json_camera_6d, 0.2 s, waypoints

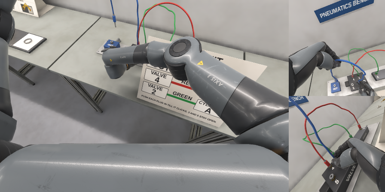R -35 -273 682, 1 -70 72, 100 -3 -4, 4, tips 21 38 123, 24 57 125, 6 60 124, -14 43 56. L -100 -473 424, 33 50 80, -25 87 -43, 0, tips 16 -43 124, 24 -51 125, 6 -46 124, -14 -43 57. Base. Head 0 62. Camera 561, 0 -47 -88
{"right": {"position": [-0.035, -0.273, 0.682], "rotation": [-0.052, -0.717, -0.695, 0.999, -0.030, -0.044], "gripper": 0.004, "thumb": [0.021, 0.038, 0.123], "index": [0.024, 0.057, 0.125], "middle": [0.006, 0.060, 0.124], "ring": [-0.014, 0.043, 0.056]}, "left": {"position": [-0.100, -0.473, 0.424], "rotation": [0.911, 0.053, -0.409, -0.245, 0.867, -0.434], "gripper": 0.000, "thumb": [0.016, -0.043, 0.124], "index": [0.024, -0.051, 0.125], "middle": [0.006, -0.046, 0.124], "ring": [-0.014, -0.043, 0.057]}, "base": [0.000, 0.000, 0.000], "head": [0.000, 1.081]}

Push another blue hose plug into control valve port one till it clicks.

{"right": {"position": [-0.037, -0.263, 0.700], "rotation": [-0.050, -0.736, -0.676, 0.999, -0.033, -0.038], "gripper": 0.000, "thumb": [0.020, 0.066, 0.110], "index": [0.023, 0.040, 0.118], "middle": [0.006, 0.045, 0.118], "ring": [-0.013, 0.042, 0.057]}, "left": {"position": [-0.101, -0.472, 0.424], "rotation": [0.911, 0.053, -0.409, -0.245, 0.867, -0.434], "gripper": 0.000, "thumb": [0.022, -0.073, 0.109], "index": [0.022, -0.033, 0.117], "middle": [0.006, -0.033, 0.116], "ring": [-0.013, -0.042, 0.057]}, "base": [0.000, 0.000, 0.000], "head": [0.000, 1.080]}
